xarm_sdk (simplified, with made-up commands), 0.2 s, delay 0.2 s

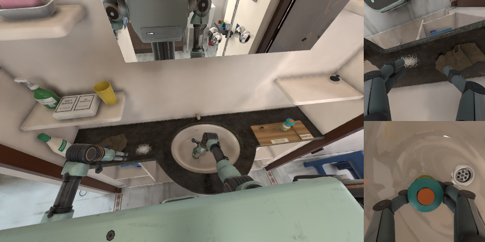R 448 -162 725, 5 23 -97, 81 -58 -10, 36, tips 0 -26 145, 12 26 146, -12 27 146. L 422 300 933, 32 -12 -94, 35 94 0, 79, tips 0 49 145, 12 -48 146, -12 -47 146. Base. Camera 125 -9 1604, 57 -8 -82, -14 -99 0
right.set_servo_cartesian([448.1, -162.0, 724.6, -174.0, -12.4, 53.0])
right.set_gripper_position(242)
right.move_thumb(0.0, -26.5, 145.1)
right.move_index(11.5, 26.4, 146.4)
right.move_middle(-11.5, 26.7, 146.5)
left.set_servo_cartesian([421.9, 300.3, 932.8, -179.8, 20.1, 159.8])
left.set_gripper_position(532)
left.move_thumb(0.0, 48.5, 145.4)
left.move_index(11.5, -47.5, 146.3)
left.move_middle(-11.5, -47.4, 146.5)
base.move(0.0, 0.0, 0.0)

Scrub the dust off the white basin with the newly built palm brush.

right.set_servo_cartesian([448.6, -162.2, 698.1, -173.9, -12.4, 52.0])
right.set_gripper_position(142)
right.move_thumb(0.0, -3.4, 137.0)
right.move_index(11.5, 8.4, 140.9)
right.move_middle(-11.5, 6.4, 140.1)
left.set_servo_cartesian([421.6, 300.1, 932.9, -179.7, 20.1, 159.8])
left.set_gripper_position(534)
left.move_thumb(0.0, 48.2, 145.4)
left.move_index(11.5, -47.4, 146.3)
left.move_middle(-11.5, -47.8, 146.5)
base.move(0.0, -0.1, 0.0)
